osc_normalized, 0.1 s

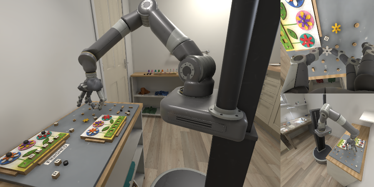R 581 144 94, 1 0 -100, 99 16 1, 26, tips 0 -26 176, 30 111 167, 0 23 178, -30 110 168. Base. Camera -38 593 401, 52 -79 -32, -84 -54 -5

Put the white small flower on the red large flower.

[-0.129, 0.004, -0.011, -0.004, 0.008, -0.138, 0.86, 0.000, 0.000, 0.000, 0.000, 0.000, 0.000, 0.000, 0.000, 0.000, 0.000, 0.000, 0.000, 0.000, 0.000, 0.000]
